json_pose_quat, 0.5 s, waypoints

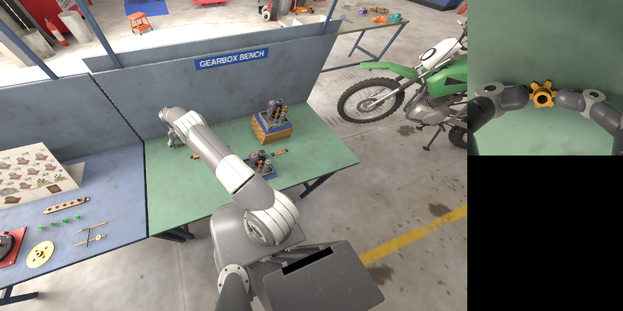R 743 263 3, 1 0 -100, 23 -97 0, 26, tips 0 -28 158, 30 122 160, 0 21 160, -30 122 159. Base. Head -19 58. Camera 5 134 892, 51 -17 -84, -33 -95 0
{"arm": {"position": [0.743, 0.263, 0.003], "rotation": [0.002, -0.994, -0.114, -0.003], "gripper": 0.026, "thumb": [0.000, -0.028, 0.158], "index": [0.030, 0.122, 0.160], "middle": [0.000, 0.021, 0.160], "ring": [-0.030, 0.122, 0.159]}, "base": [0.000, 0.000, 0.000], "head": [-0.332, 1.005]}

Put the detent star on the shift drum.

{"arm": {"position": [0.742, 0.263, 0.001], "rotation": [0.002, -0.994, -0.113, -0.001], "gripper": 0.010, "thumb": [0.000, -0.026, 0.157], "index": [0.030, 0.118, 0.163], "middle": [0.000, 0.016, 0.158], "ring": [-0.030, 0.118, 0.162]}, "head": [-0.330, 1.005]}
